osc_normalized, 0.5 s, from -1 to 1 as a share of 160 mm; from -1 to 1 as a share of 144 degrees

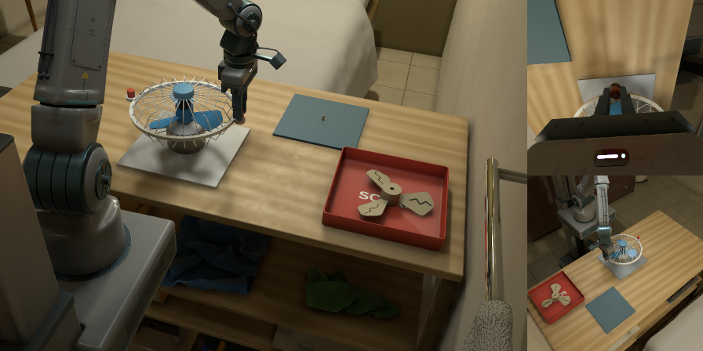R 492 -161 142, 0 -1 -100, -100 5 0, 17. Base. Camera -529 -448 816, 76 17 -63, 24 -97 4

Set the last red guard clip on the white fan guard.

[-0.003, -0.004, -0.018, 0.000, 0.000, 0.003, 0.31, 0.000, 0.000, 0.000]
